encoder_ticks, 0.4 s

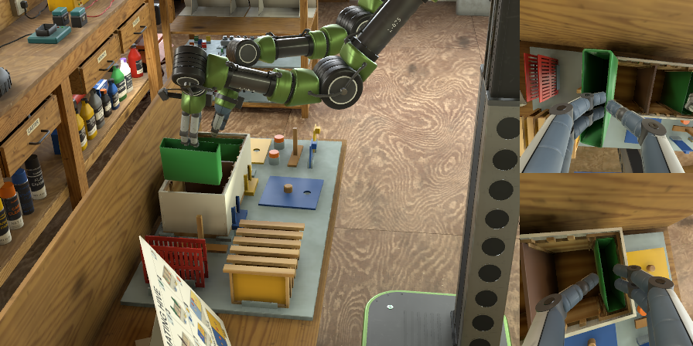R joints -32 33 62 14 -64 114, 657 107 182, 35 -23 -91, -7 -97 22, 20, tips 0 -19 145, 12 18 147, -12 18 146. L joints 22 34 76 45 -112 83, 654 360 276, 15 -2 -99, 1 -100 2, 0, tips 0 7 144, 12 -7 146, -12 -7 146. Torso joints 825. Base. Camera 183 1911 1089, 17 -85 -49, -98 -17 -4
1681,2421,2753,2203,1315,3341,20,0,-19,145,12,18,147,-12,18,146,2295,2437,2908,2562,772,2987,0,0,7,144,12,-7,146,-12,-7,146,825,0,0,2048

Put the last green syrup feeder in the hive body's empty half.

1681,2421,2752,2203,1315,3341,21,0,-20,145,12,18,147,-12,18,146,2295,2437,2907,2561,773,2989,0,0,-10,135,12,7,138,-12,7,138,825,0,0,2048
